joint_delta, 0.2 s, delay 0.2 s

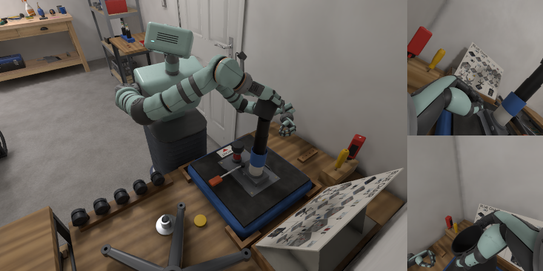R joints 118 30 -51 66 111 -75 85, 593 150 472, -25 66 -71, 95 32 -4, 66, tips 13 0 105, 17 79 107, 4 77 105. L joints 14 36 30 98 130 -74 43, 515 360 187, 16 -98 -9, -99 -17 0, 0, tips 12 -34 104, 18 -42 105, 4 -41 105. Torso joints 120. Base. Camera 1040 -335 839, -68 36 -64, 49 87 -3

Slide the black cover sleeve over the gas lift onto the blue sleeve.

R498503501504500500500485t500508501i500500500m500493499 Lt501498499i499502499m499501500 B500500500
